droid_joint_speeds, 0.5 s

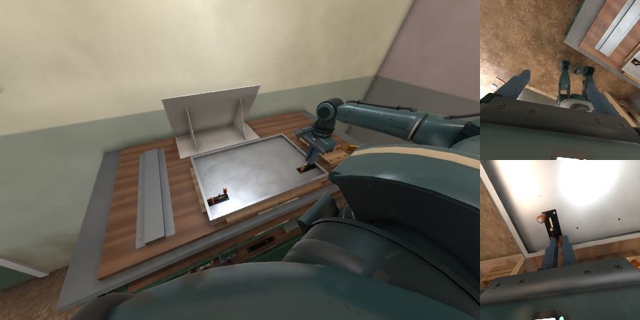R joints 94 104 -103 102 87 -81 -77, 288 -567 61, 0 0 -100, 96 -26 0, 10. L joints 150 55 -113 110 -49 105 -126, 333 249 372, 0 0 -100, 0 -100 0, 110. Torso joints 389. Base. Head -39 42. Camera 94 -52 484, 58 -47 -67, -63 -78 0

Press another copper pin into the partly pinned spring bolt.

[-0.02, -0.01, 0.00, -0.01, 0.01, 0.01, -0.01, 1.00, 0.00, 0.00, 0.00, 0.00, 0.00, 0.00, 0.00, 0.00, -0.001, 0.000, 0.000, 0.000, 0.00, 0.00]
